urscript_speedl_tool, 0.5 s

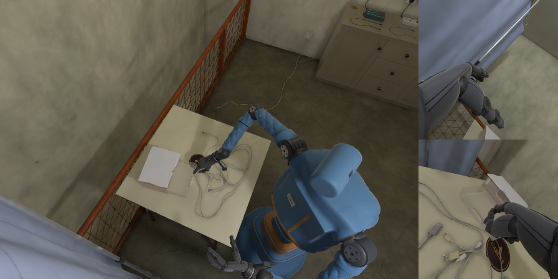R 10 1540 716, -8 100 0, -99 -8 -12, 0, tips 35 77 94, 30 110 121, 6 40 65, -13 37 59. L 82 1159 201, -49 -5 87, 83 27 48, 96, tips 17 13 122, 29 -106 123, 6 -107 125, -18 -107 121. Camera 2377, 2 85 52, 100 -3 0

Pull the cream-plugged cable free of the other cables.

speedl(in_tool([0.031, -0.046, -0.015, 0.07, 0.04, -0.73]), a=5) # right
rq_move(255) # right
set_thumb([0.000, 0.000, 0.000]) # right
set_index([0.000, 0.000, 0.000]) # right
set_middle([0.000, 0.000, 0.000]) # right
set_ring([0.000, 0.000, 0.000]) # right
speedl(in_tool([0.000, 0.000, 0.000, 0.00, 0.00, 0.00]), a=5) # left
rq_move(0) # left
set_thumb([0.000, 0.000, 0.000]) # left
set_index([0.000, 0.000, 0.000]) # left
set_middle([0.000, 0.000, 0.000]) # left
set_ring([0.000, 0.000, 0.000]) # left
